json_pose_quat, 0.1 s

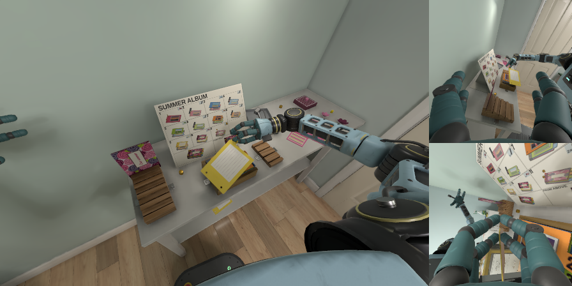R 480 -238 169, 20 95 -23, 23 -28 -93, 0, tips 19 -7 130, 19 6 130, -19 6 131, -19 -9 131. L 473 302 364, 22 -97 -15, -93 -25 26, 112, tips 19 66 131, 19 -66 131, -19 -66 131, -19 66 131. Base. Head -20 49. Camera 127 -27 590, 62 -23 -75, -34 -94 0
{"right": {"position": [0.480, -0.238, 0.169], "rotation": [0.600, -0.785, -0.034, -0.150], "gripper": 0.000, "thumb": [0.019, -0.007, 0.130], "index": [0.019, 0.006, 0.130], "middle": [-0.019, 0.006, 0.131], "ring": [-0.019, -0.009, 0.131]}, "left": {"position": [0.473, 0.302, 0.364], "rotation": [0.472, 0.648, -0.391, 0.451], "gripper": 0.112, "thumb": [0.019, 0.066, 0.131], "index": [0.019, -0.066, 0.131], "middle": [-0.019, -0.066, 0.131], "ring": [-0.019, 0.066, 0.131]}, "base": [0.000, 0.000, 0.000], "head": [-0.350, 0.850]}

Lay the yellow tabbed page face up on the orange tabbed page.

{"right": {"position": [0.492, -0.267, 0.148], "rotation": [0.627, -0.763, 0.059, -0.146], "thumb": [0.019, -0.006, 0.130], "index": [0.019, 0.003, 0.129], "middle": [-0.019, 0.001, 0.129], "ring": [-0.019, -0.004, 0.129]}, "left": {"position": [0.474, 0.302, 0.363]}}
